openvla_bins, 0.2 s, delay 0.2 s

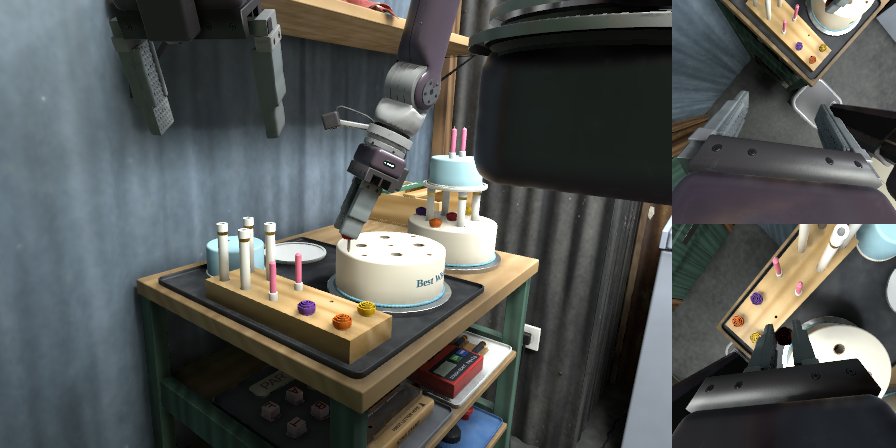R 18 3 689, -41 90 13, -23 -24 94, 24. L -105 -93 398, 5 77 63, 99 5 -13, 94. Base. Camera 323, 2 -97 -25

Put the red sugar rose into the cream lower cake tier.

153 123 155 128 128 128 58 128 128 128 128 128 128 255 128 128 128
